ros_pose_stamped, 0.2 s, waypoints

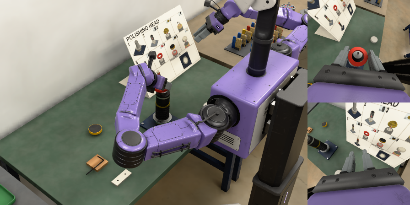R 451 -261 257, 54 45 -71, 64 -77 0, 25. L 390 81 225, 11 -75 -65, -99 -15 1, 58. Base. Camera -400 1154 1215, 47 -61 -63, -79 -62 1
right_pose: {position: {x: 0.4512, y: -0.2611, z: 0.2570}, orientation: {x: -0.869, y: -0.316, z: -0.359, w: 0.131}}
right_gripper: {position: 0.0253}
left_pose: {position: {x: 0.3902, y: 0.0812, z: 0.2253}, orientation: {x: 0.691, y: -0.592, z: 0.314, w: 0.273}}
left_gripper: {position: 0.0578}
base: {forward: 0.0000, left: 0.0000, turn_left: 0.000}

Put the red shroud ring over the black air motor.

right_pose: {position: {x: 0.4509, y: -0.2607, z: 0.2572}, orientation: {x: -0.868, y: -0.316, z: -0.359, w: 0.132}}
left_pose: {position: {x: 0.3926, y: 0.0655, z: 0.2160}, orientation: {x: 0.691, y: -0.590, z: 0.316, w: 0.273}}
left_gripper: {position: 0.0479}
base: {forward: 0.0001, left: 0.0000, turn_left: 0.000}
